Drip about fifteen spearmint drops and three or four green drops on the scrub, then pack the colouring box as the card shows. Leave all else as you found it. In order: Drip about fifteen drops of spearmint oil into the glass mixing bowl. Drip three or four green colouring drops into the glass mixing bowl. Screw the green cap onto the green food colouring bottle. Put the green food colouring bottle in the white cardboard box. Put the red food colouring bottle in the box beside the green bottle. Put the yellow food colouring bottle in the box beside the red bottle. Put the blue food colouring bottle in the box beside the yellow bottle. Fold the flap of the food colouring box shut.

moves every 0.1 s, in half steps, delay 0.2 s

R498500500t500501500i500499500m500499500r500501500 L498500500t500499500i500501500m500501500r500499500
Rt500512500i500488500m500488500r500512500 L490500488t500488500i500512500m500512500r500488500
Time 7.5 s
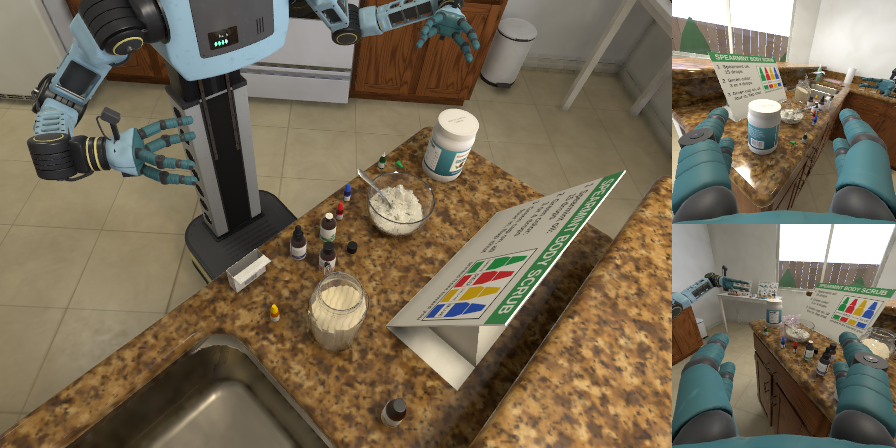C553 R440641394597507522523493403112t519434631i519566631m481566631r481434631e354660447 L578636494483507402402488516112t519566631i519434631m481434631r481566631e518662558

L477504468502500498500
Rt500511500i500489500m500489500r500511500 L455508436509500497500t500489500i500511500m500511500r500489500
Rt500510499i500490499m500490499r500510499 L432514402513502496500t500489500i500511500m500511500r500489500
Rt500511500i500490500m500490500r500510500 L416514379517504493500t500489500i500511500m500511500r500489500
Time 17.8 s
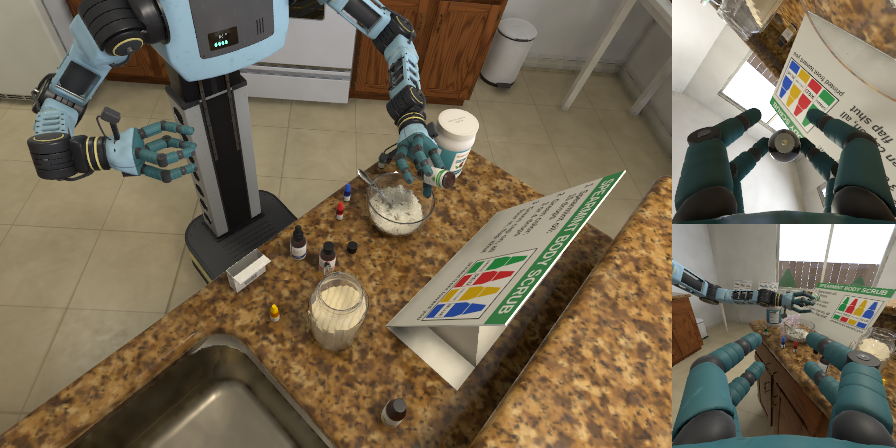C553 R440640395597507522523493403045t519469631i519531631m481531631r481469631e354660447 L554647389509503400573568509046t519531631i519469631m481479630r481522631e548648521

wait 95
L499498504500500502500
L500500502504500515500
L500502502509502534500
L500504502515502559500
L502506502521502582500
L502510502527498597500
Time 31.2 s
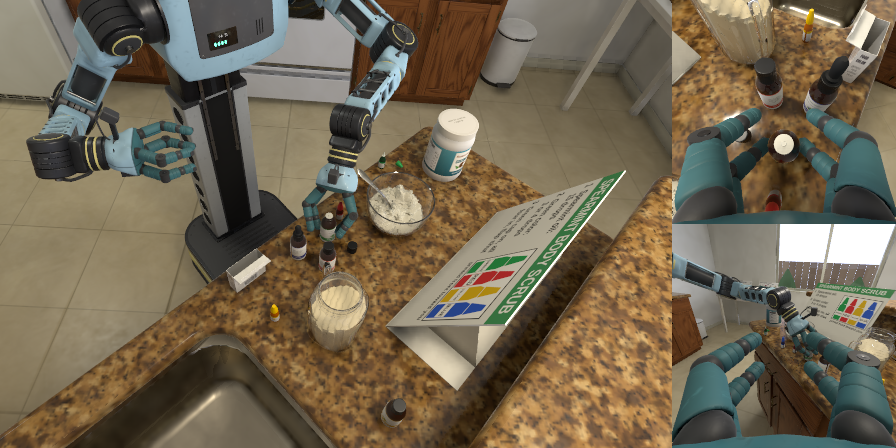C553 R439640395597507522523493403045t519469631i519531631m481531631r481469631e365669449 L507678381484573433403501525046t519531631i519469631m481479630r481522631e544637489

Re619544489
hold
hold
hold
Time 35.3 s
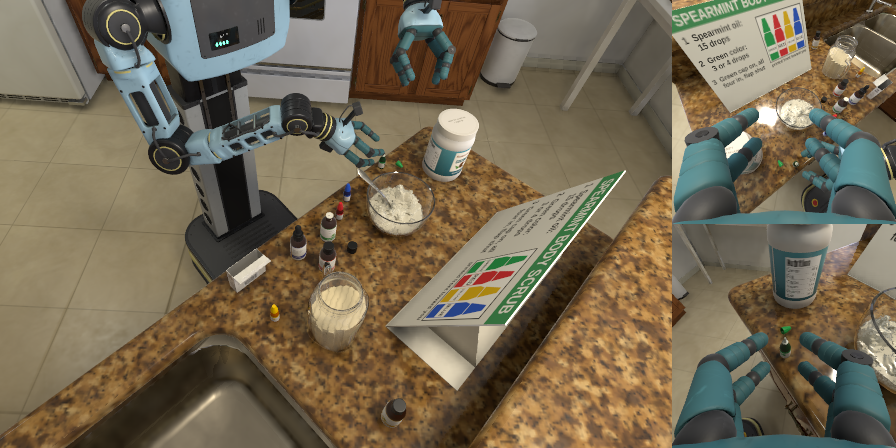C553 R534676439582554516518500402032t519476631i519524631m481524631r481476631e417675430 L552622437514564424402500482051t519534631i519466631m481467631r481533631e554612550

hold
hold
R496500499 L496498499
R494500497 L494498499
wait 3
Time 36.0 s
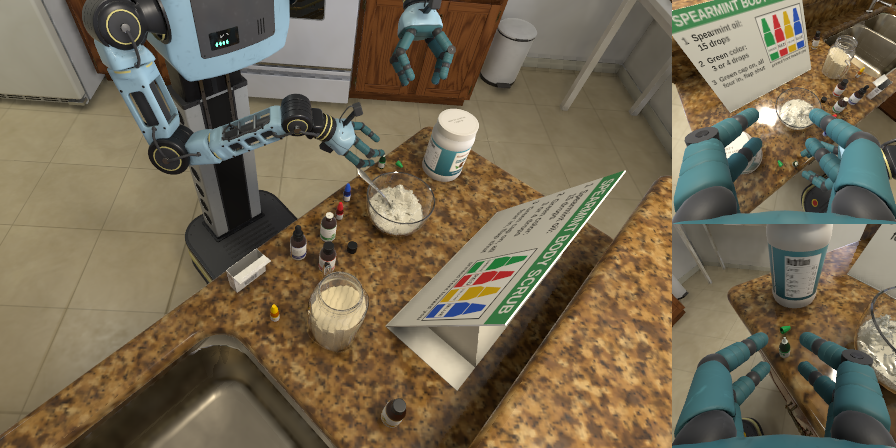C553 R534676439582554515518500402032t519476631i519524631m481524631r481476631e417675430 L552622437514564424402500482051t519534631i519466631m481467631r481533631e554612549

hold
R510506504
R523516506
R537526508
R543530509
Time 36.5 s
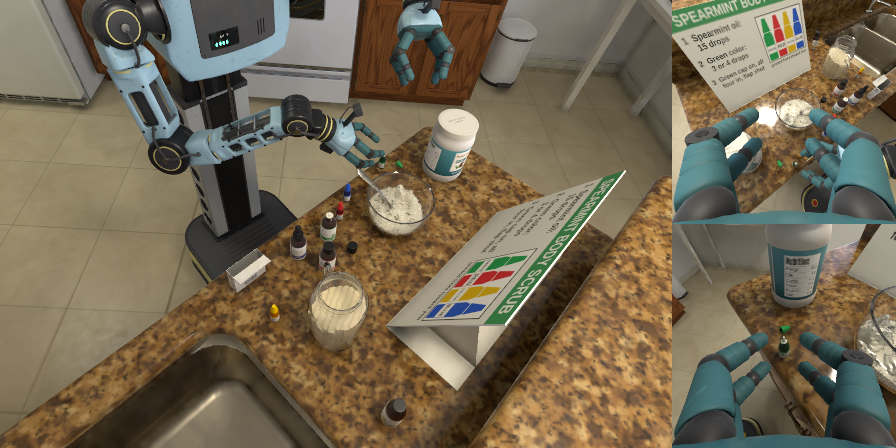C553 R535677439582555515518500402032t519476631i519524631m481524631r481476631e418675430 L552621437514564424402500482051t519534631i519466631m481467631r481533631e554612549

R539526508
R531520507
R517512505
hold
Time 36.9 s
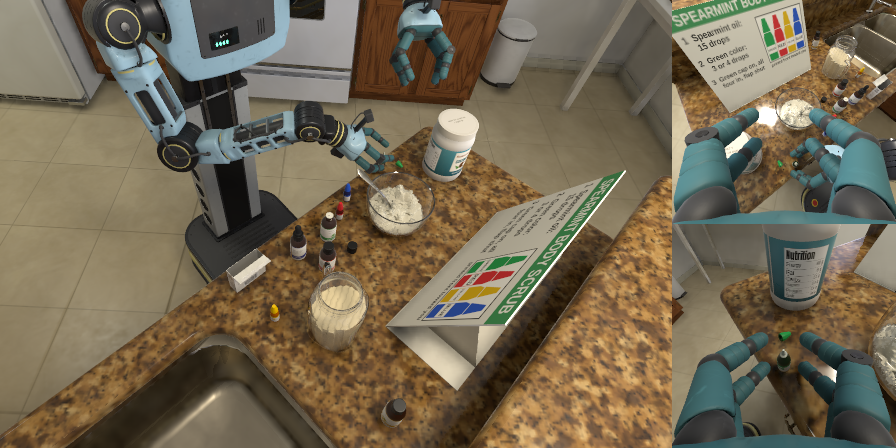C553 R541681440582555516518500402032t519476631i519524631m481524631r481476631e422674431 L552622437514564424402500482051t519534631i519466631m481467631r481533631e554612549

hold
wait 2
Rm500497501r500503501
Rm500493498r500507498
hold
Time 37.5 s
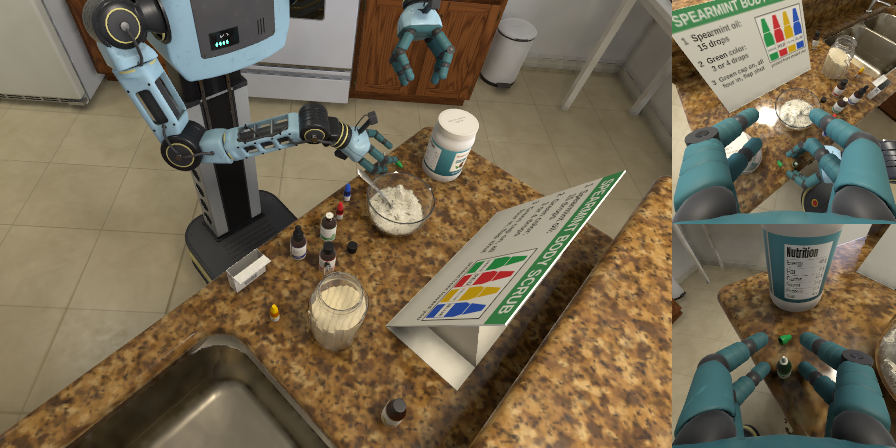C553 R543683441582554515518500402032t519476631i519524631m481524631r481476631e424673432 L552622437514564424402500482051t519534631i519466631m481467631r481533631e554612549

Rm500493498r500507498
Rm500494498r500506498
Rm500494498r500506498
Rm500494498r500506498
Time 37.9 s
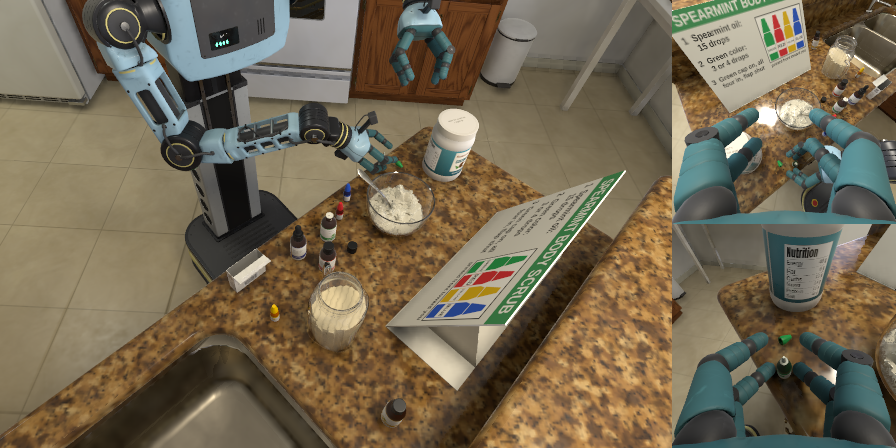C553 R543683441582554515518500402032t519476631i519524631m481516629r481484629e424673432 L552622437514564424402500482051t519534631i519466631m481467631r481533631e554612549

Rm500494497r500506497
Rm500494498r500506498
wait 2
R498476502
R494448501498500500500
R486412498489500494500e513490484
R476384496480498489500
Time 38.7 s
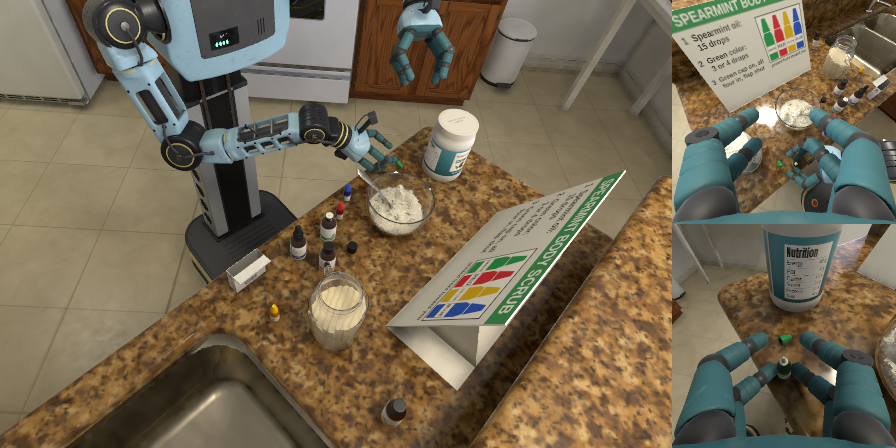C553 R543682441582554515518500402032t519476631i519524631m481514628r481486628e424673432 L552622437514564424402500482051t519534631i519466631m481467631r481533631e554612549

R463360492464498482500
R456348485451496478500
R461356455435498476500
R476380421425500476500
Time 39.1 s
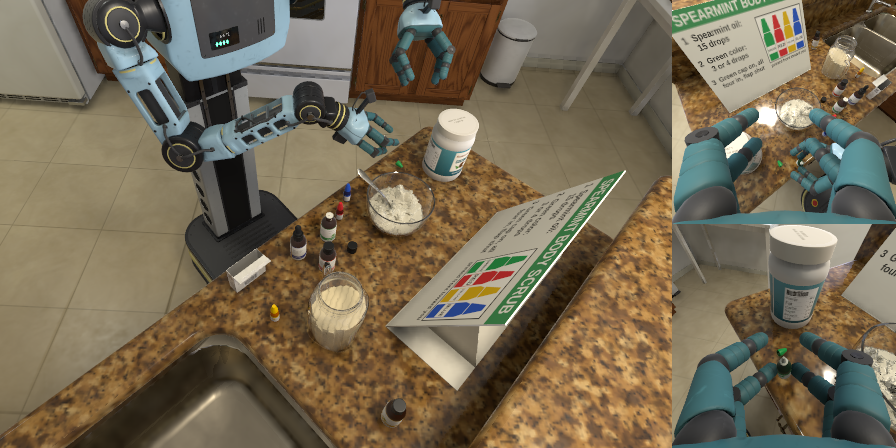C553 R540663440586551510519487403032t519476631i519524631m481514628r481486628e425671427 L552622437514564424402500482051t519534631i519466631m481467631r481533631e554612549

R504426385416502479500e495464414
R530470361414504482500e489462415
R552504350415508487500e495462428
R564520352420510491500e505462446
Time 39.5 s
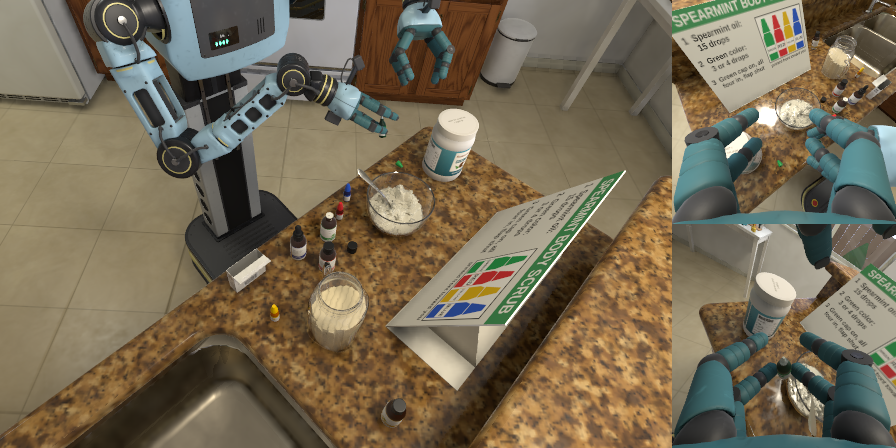C553 R537646427591540491515447416032t519476631i519524631m481514628r481486628e425666415 L552622437514564424402500482051t519534631i519466631m481467631r481533631e554612549

R566524367432510495500e516464460
R561524384448508498500
R547520408464506498500
R533514434478504499500
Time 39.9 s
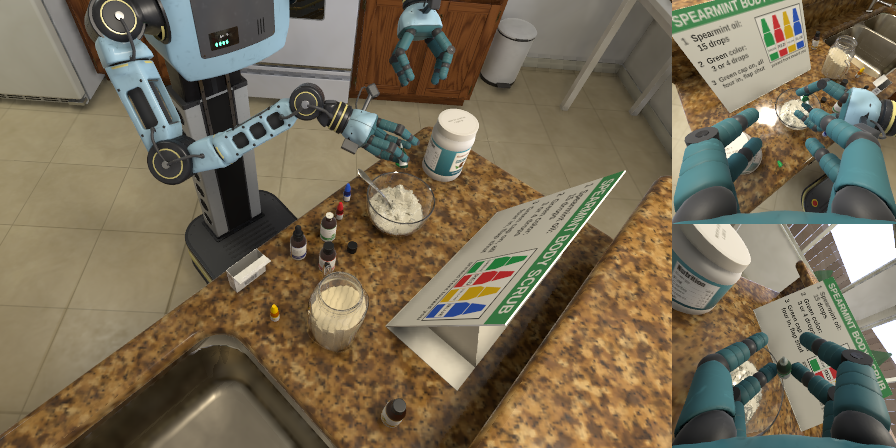C553 R546648406592530474509420441032t519476631i519524631m481514628r481486628e426662409 L552621436514564424402500482051t519534631i519466631m481467631r481533631e554612549

R518508460488502500500
R507504481
hold
hold
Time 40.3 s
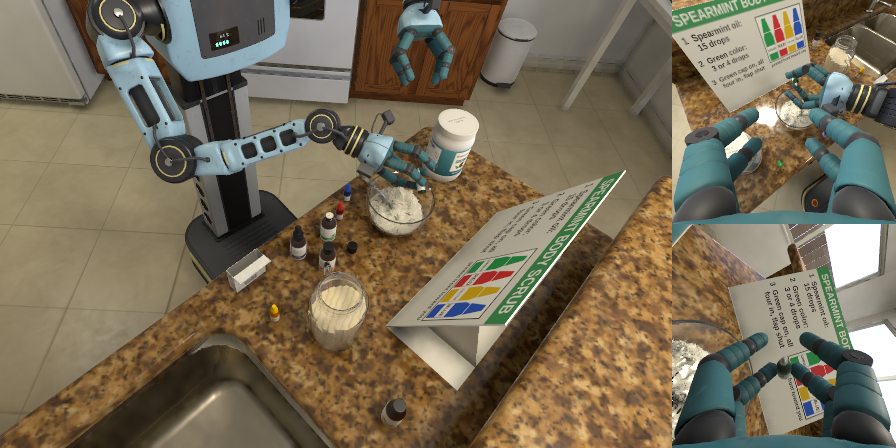C553 R554650393591524467508411455032t519476631i519524631m481514628r481486628e430658406 L552622437514564424402500482051t519534631i519466631m481467631r481533631e554612550

hold
R496498499486498502500
R496496499471494504500
R496494499448488508500
R496492497431486511500
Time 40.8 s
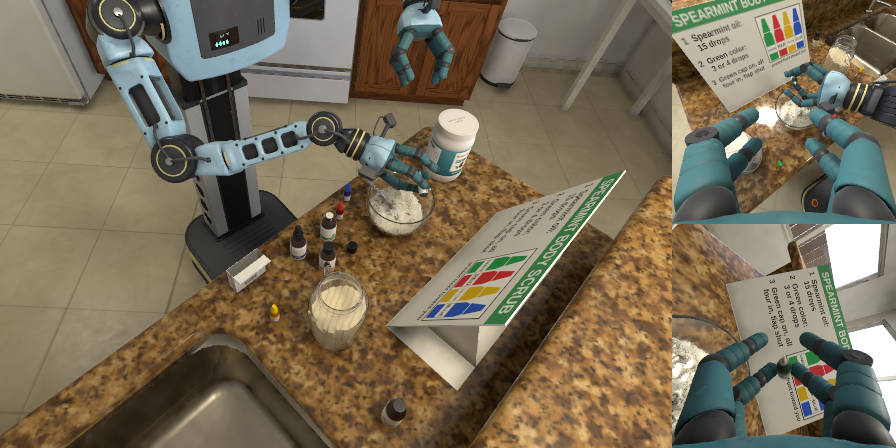C553 R554651393591524467508410457032t519476631i519524631m481514628r481486628e430658406 L552622437514564424402500482051t519534631i519466631m481467631r481533631e554612550

R496492499419484513500
R496492499413486515500
R496492501410486516500e493470467
R498492502410488516500e495468469
